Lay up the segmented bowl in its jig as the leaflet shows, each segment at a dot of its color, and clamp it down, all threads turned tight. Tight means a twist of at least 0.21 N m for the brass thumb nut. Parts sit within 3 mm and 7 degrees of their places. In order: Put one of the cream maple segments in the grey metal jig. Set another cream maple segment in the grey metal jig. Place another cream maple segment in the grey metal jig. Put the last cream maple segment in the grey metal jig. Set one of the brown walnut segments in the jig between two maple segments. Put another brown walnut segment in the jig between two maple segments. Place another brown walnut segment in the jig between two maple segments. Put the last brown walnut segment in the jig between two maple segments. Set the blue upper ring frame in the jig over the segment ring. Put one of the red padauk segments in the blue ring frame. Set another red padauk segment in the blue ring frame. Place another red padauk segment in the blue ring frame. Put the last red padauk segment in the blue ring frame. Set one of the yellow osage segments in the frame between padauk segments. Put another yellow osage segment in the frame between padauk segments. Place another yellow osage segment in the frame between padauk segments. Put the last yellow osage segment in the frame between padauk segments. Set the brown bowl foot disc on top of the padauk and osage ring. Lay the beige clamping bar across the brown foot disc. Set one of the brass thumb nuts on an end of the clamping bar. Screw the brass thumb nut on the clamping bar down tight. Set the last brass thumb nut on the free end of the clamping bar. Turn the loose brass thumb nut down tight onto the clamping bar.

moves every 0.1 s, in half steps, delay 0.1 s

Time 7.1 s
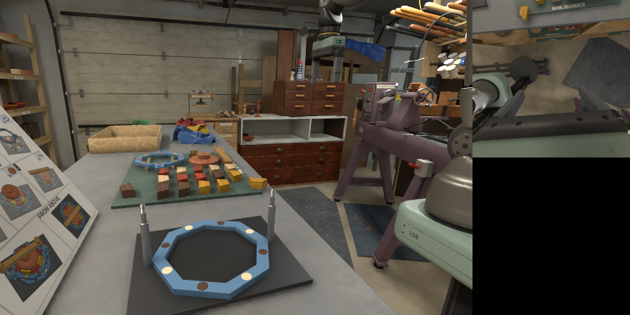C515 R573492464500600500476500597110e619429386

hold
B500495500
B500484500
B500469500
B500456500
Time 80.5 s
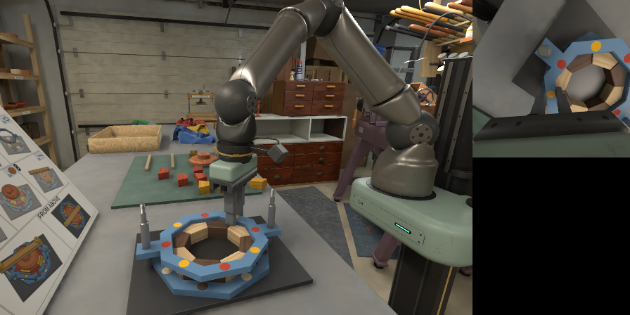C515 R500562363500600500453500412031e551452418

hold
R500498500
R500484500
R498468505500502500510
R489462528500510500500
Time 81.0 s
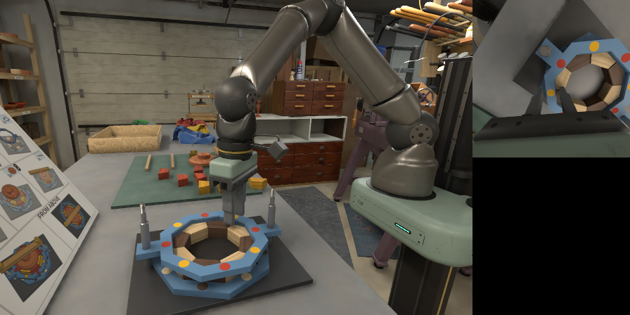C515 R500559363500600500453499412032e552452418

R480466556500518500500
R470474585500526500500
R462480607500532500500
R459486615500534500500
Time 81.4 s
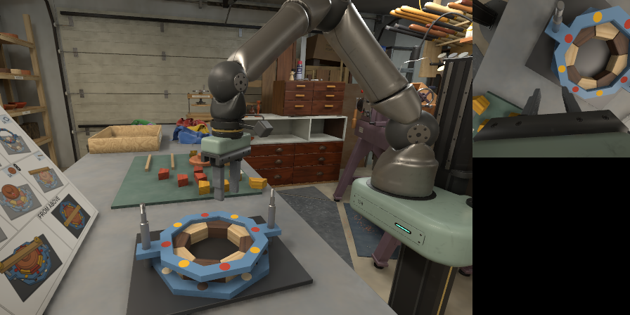C515 R495552378499600500440499420042e557448423

R458488616500536500500
R459494615500536500500e502508546
R458498616500536500500
R458500616502536499500
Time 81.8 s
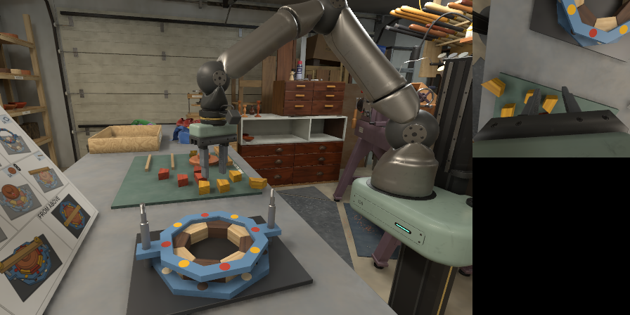C515 R486550403499600499420499440042e560448433

R459500615502536499500
R459502615500536500500
R459506615500536500500
R460512610500534500500
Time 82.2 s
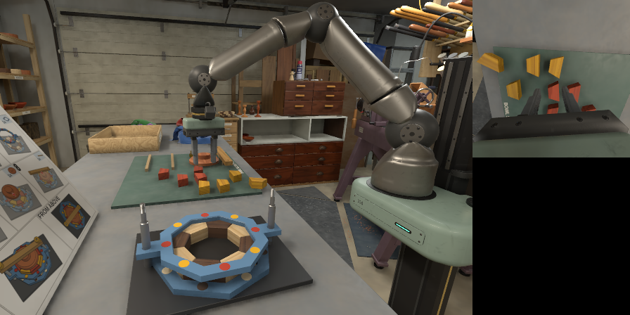C515 R476550429500600500407500464042e558452441

R463516600500530500500
R475518572503522501500
R485520543503514501500
R493512519
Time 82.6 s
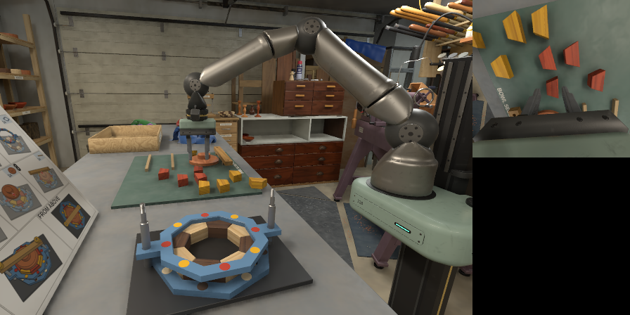C515 R470554448500600500401500484042e554459448

hold
hold
R499500498
hold
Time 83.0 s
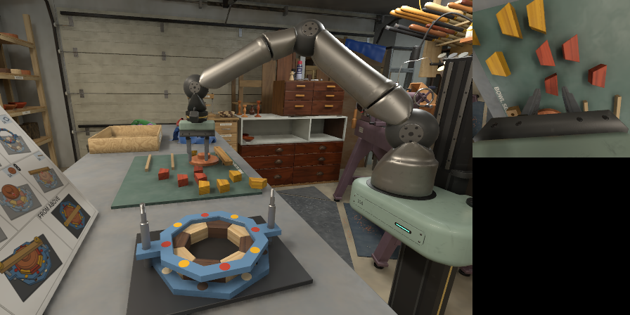C515 R469555450500600500401500485042e553461449

hold
R500510500
R499522503
R499532503
R501536502
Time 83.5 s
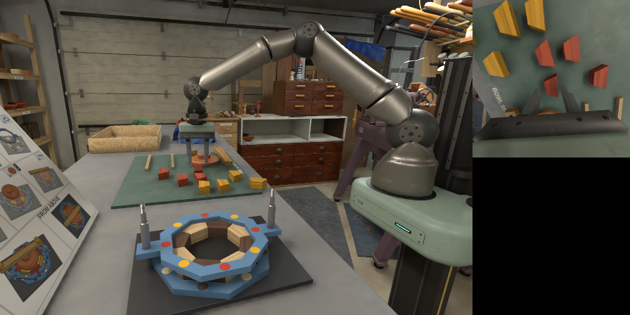C515 R469558450500600500401500485042e552462449

R500530500
R500522500
R500514500
hold
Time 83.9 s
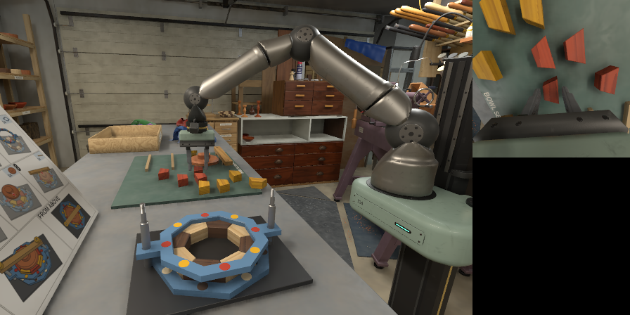C515 R469564450500600500401500485042e550464450

R500502500
R500502500500500500476
hold
hold
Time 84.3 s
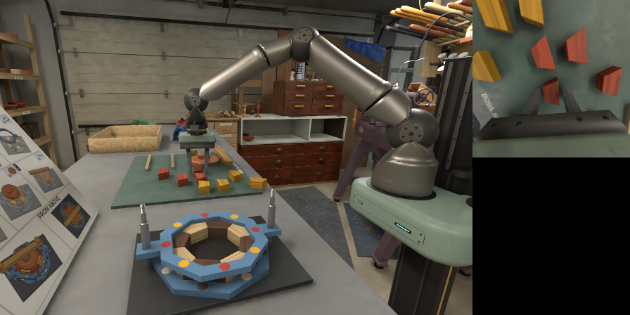C515 R469565450500600500401500485035e550465450

hold
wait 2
R500482500
R501462493500504500500
R508452465500516500500
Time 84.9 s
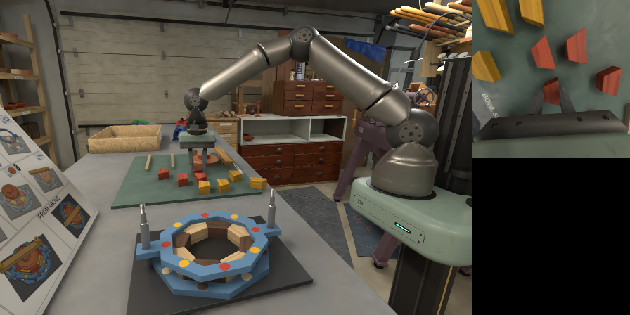C515 R469564450500600500401500485029e550464450

R513450434500528500500
R518456407500540500500
R522466388499550498500e514464442
R523476381499552498500
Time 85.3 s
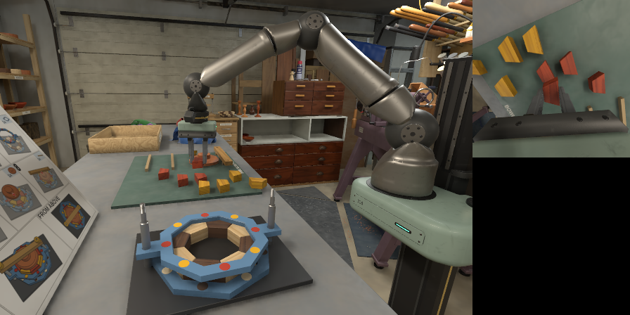C515 R472553437499600500400499506029e554456441

R523484381500552500500
R525488380500554500500
R524492378500554500500
R524496378500554500500
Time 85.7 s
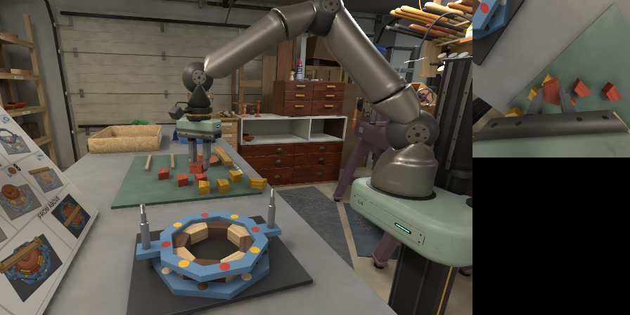C515 R477549410500600500411499545029e556450427

R524498378500554500500
R524500378497554499500
R523504381497554499500
R521510386500552500500
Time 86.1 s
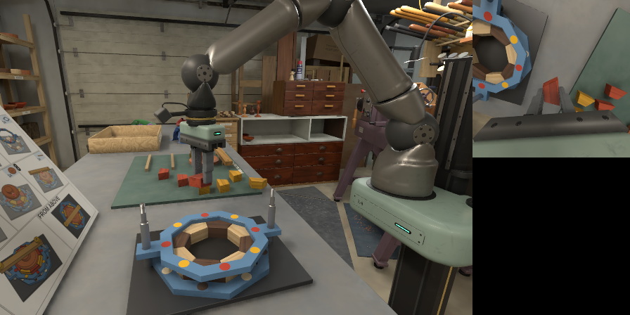C515 R482549383500600500436500577029e557448412

R521514395500546500500
R514520422500534500500
R507520455500522500500
R504512480
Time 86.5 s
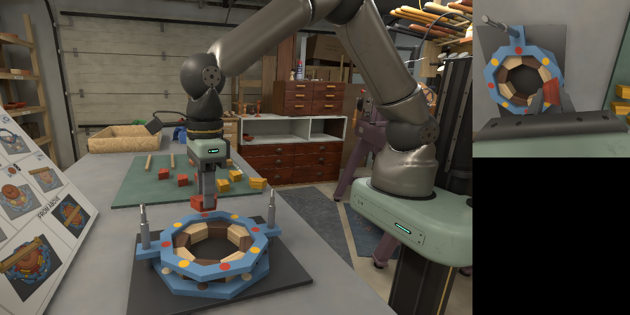C515 R486552361500600500466500594029e556450399

R502504495
hold
hold
R501506502
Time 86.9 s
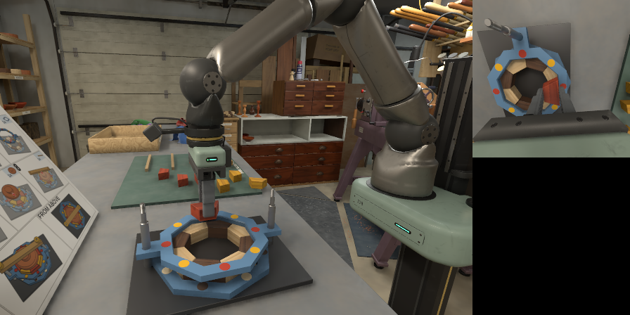C515 R487554358500600500470500595029e555451398

R502512504502500499500
R501516502
R500516500
R500516500
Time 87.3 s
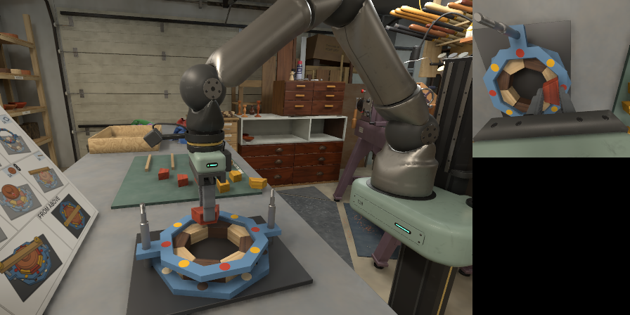C515 R487556358501600501470499595029e554452397

R500514500
R500510500
R501506502
hold
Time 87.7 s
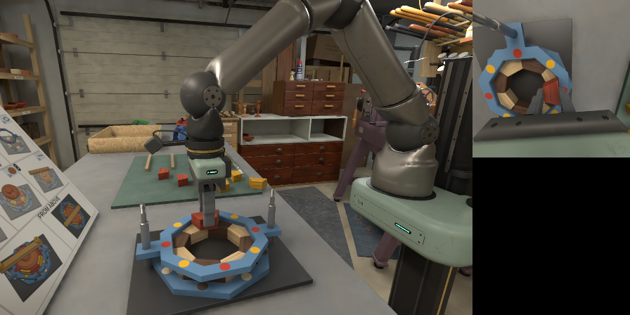C515 R487559358501600501470499595029e553453397

hold
hold
R500502500500500500513
hold
R500500500
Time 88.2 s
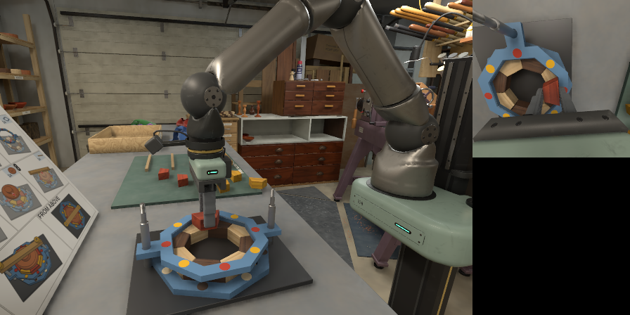C515 R487559358500600501470499595042e553453397

hold
R500490500e501498506
R500476500e506492508
R495464513500492500500e509488514
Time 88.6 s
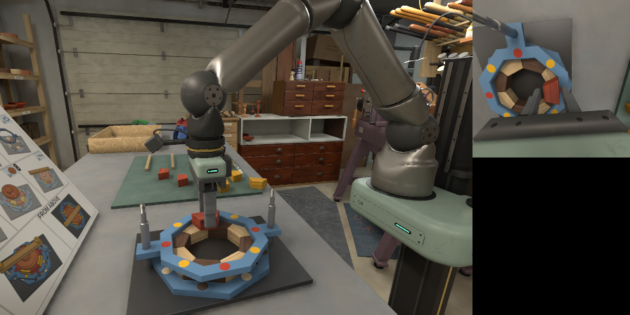C515 R487558359500600501470499595042e553452397

R488462535500478500500e508488527
R475466563500462500500
R463476591500444500500
R458486607500434500500
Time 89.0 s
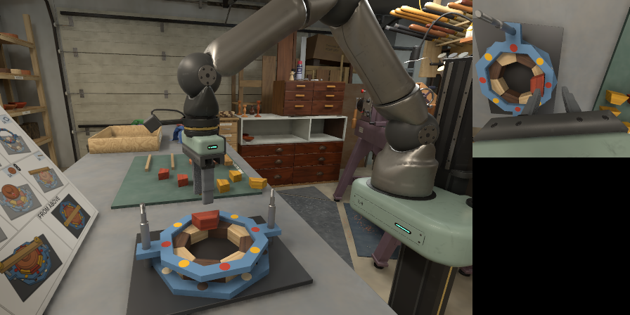C515 R483550369500600501449499586042e555450403

R459494613499430498500
R458500611500428500500
R456504612500430500500
R457506614500430500500
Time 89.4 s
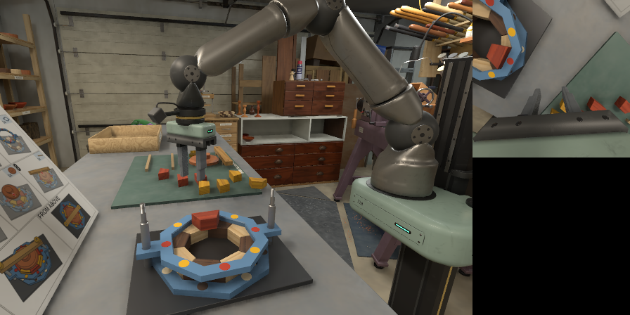C515 R474549394500600501412500548042e552452418

R456508612500428500500
R459512608500432500500
R461518603498436501500
R468522582498446501500
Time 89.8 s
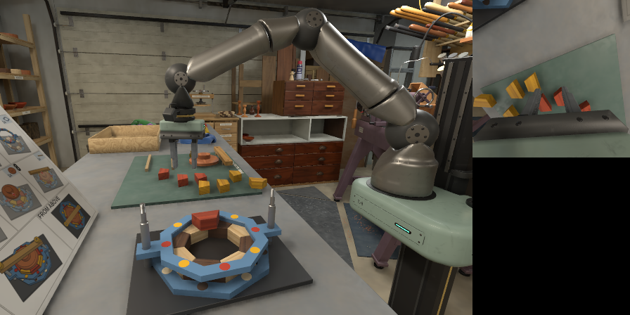C515 R464551418500600500400500498042e548459432

R478524552501464502500
R491518527503482501500
R496508511500494500500
R499502503
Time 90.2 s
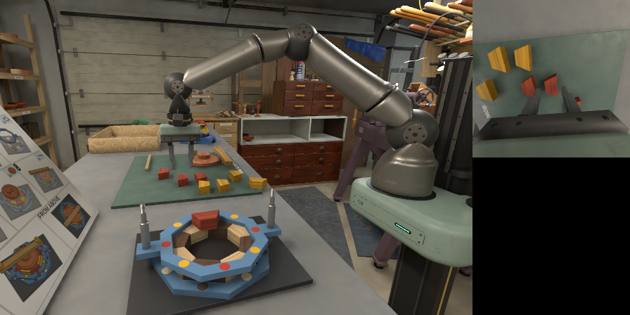C515 R460555429500600500403500474042e545465440

hold
hold
hold
R500510500
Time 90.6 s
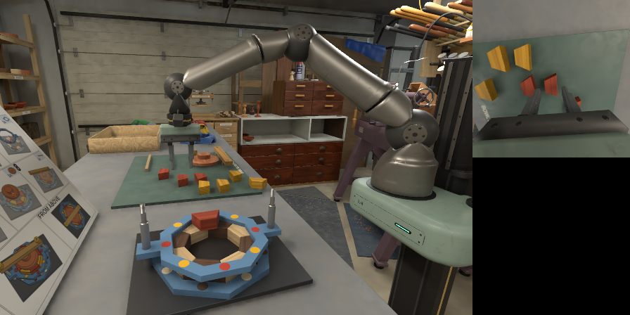C515 R460555429500600500403500474042e545465440

R501522502e495510509
R499532503
R499534503
R500530500
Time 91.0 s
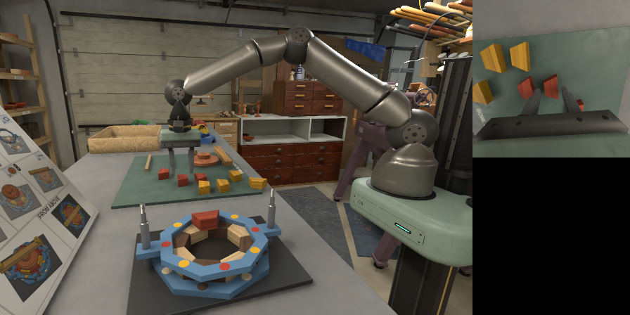C515 R460560429500600500403500475042e544467441

R500522500
R500514500
R502508499
hold
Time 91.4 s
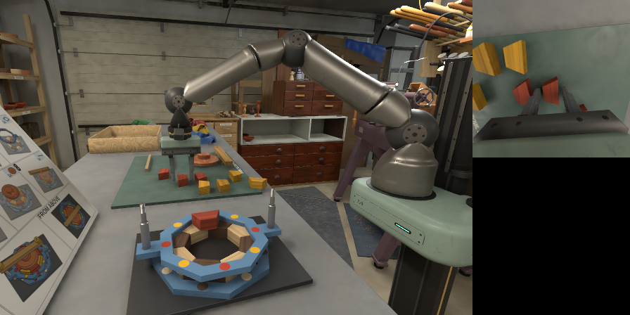C515 R460565429500600500403500474042e542469441

hold
R498500501500500500476
hold
R500500500
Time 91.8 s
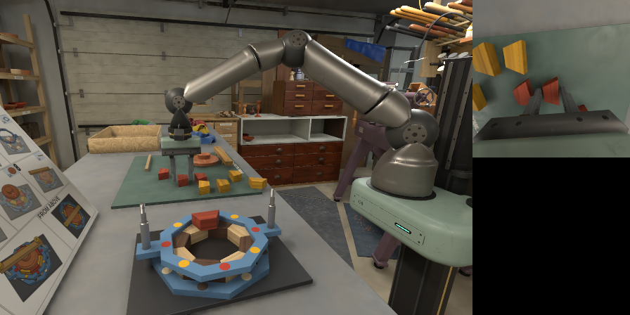C515 R460565429500600500403500474038e542469441

hold
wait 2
R502484499
R501466493
R507452468
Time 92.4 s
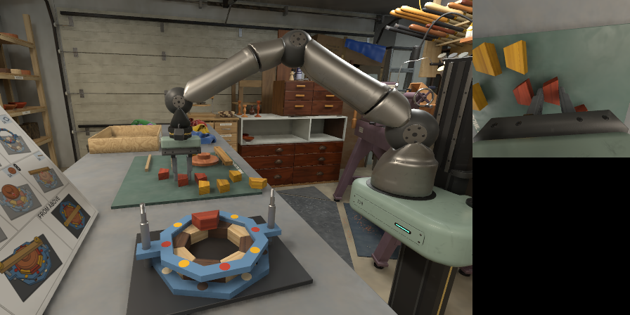C515 R460564429500600500403500474029e543469441

R512450441500498500500
R519456414
R521466395
R523476385500498500500
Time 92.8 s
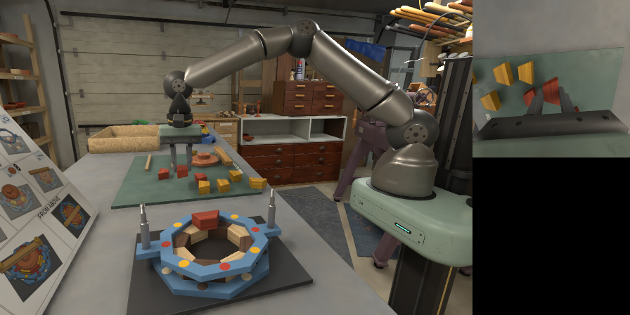C515 R462554420500600500404500474029e545462436

R524482384
R524486382500498500500
R524490382
R525496381e494502450
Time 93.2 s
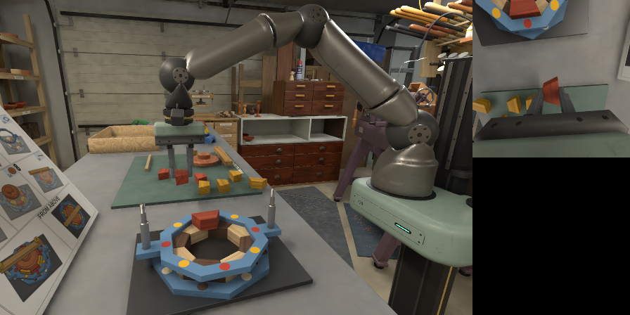C515 R468549391500600500404500472029e546458424

R524498382500498500500e492506451
R523502385
R524504384500498500500
R523510389
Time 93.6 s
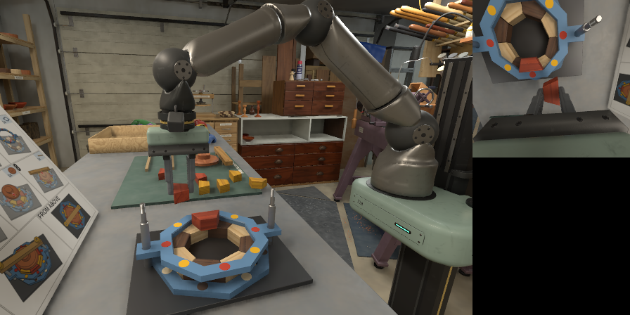C515 R473549365500600500404500471029e545459412

R521514401
R515518429498498501500
R509520458
R502514481
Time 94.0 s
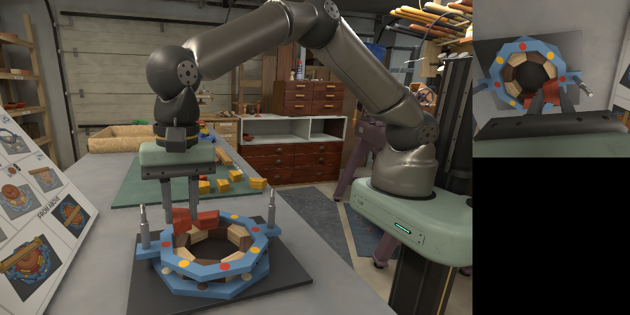C515 R477551345500600500404500471029e543463400

hold
hold
hold
R499506503
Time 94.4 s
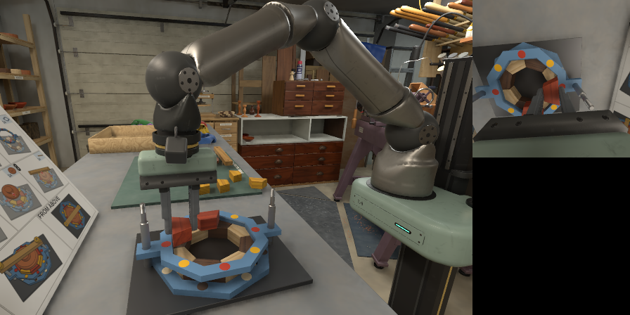C515 R478553341499600500405499470029e542464398

R500512504
R500516504
R500518500
R500516500
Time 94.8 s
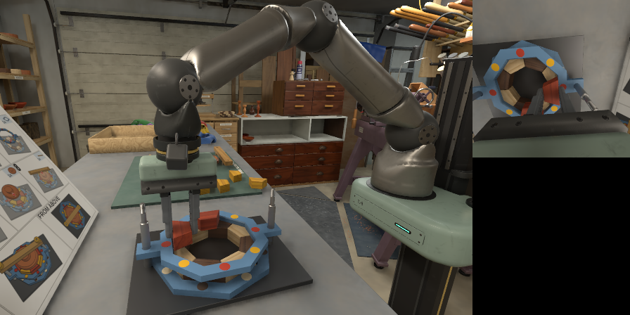C515 R478556342499600500405499470029e541464399

R500512500
R500508500
R500506500
hold
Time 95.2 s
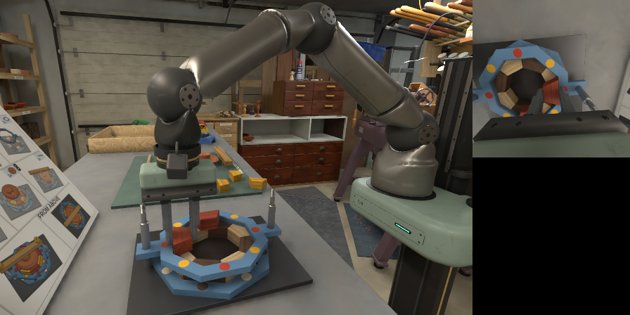C515 R478559342499600500405499470029e541466398

hold
R500500500501500502513
hold
hold
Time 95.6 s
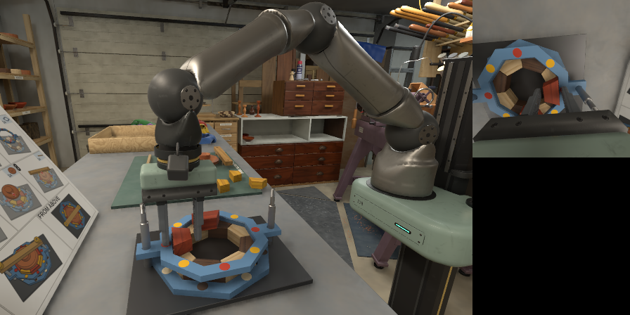C515 R478559342499600500405499470042e541465398

hold
R500498500
R500484500
R498468505
R491464527499502498500
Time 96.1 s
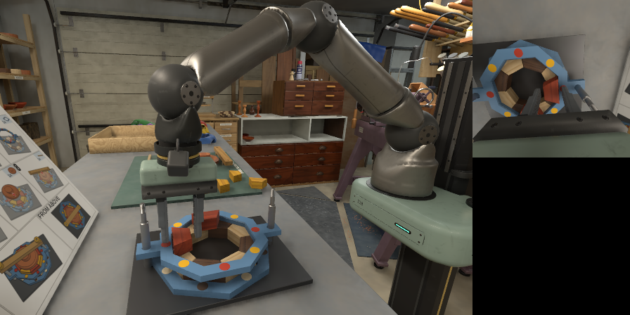C515 R478556342498600500405499470042e541465398

R481468553
R469474584500504500500
R462480607500504500500
R458490616500504500500
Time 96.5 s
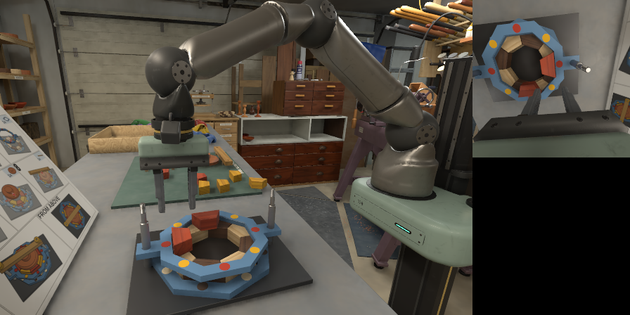C515 R473550356499600500404499472042e543462405

R459494617500504500500e496504562
R459496617500504500500
R457500618500504500500
R458504616500504500500
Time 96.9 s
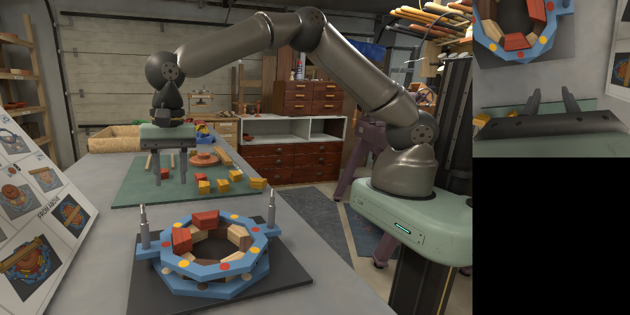C515 R463548383499600500403499475042e543462418

R458504616500504500500
R459504617502506499500
R459506617
R456508616500504500500
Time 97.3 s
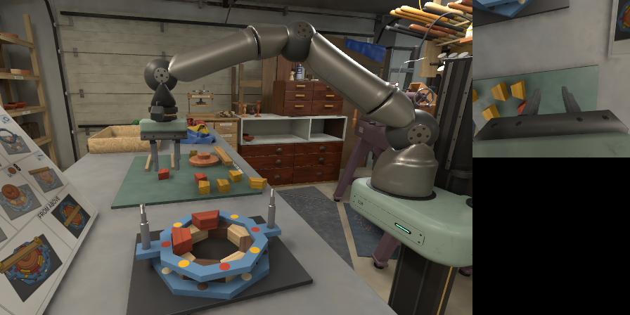C515 R454549409500600500402500479042e540467428

R458510616500504500500
R460514610500504500500
R463518600501504502500
R474522575
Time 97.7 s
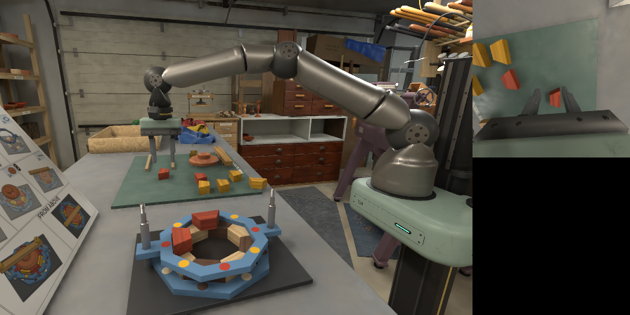C515 R445552434500600499402500482042e535478436

R484520545500502500500
R492512520
hold
R500500500
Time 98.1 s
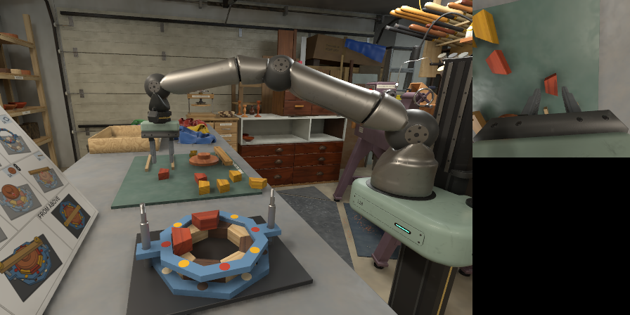C515 R442555443500600499402500483042e532486439

hold
R500502500
R500510500
R501522502
R501532502
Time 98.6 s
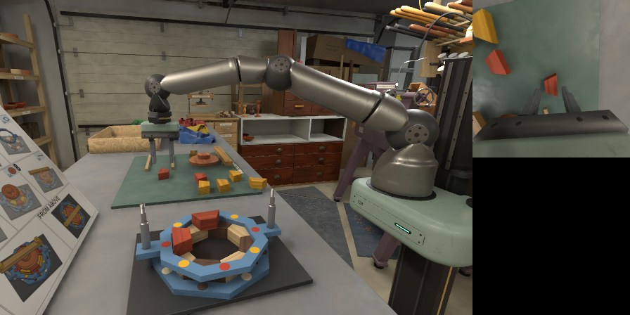C515 R442556443500600500402500483042e532486439

R501534502
R500528500
R500522500
R500514500
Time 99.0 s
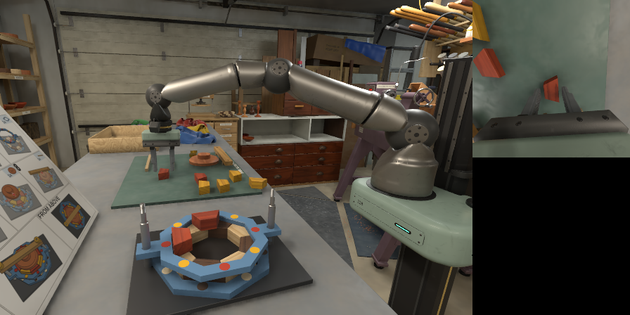C515 R442563443500600500401500483042e531488440

R500508500
hold
hold
R500500500500500500476
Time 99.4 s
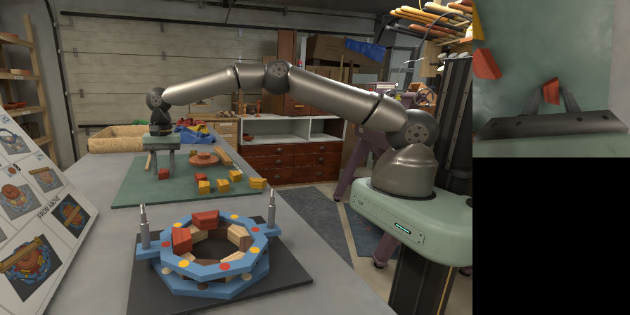C515 R442565443500600500401500483042e531489440

hold
hold
hold
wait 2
R500484500
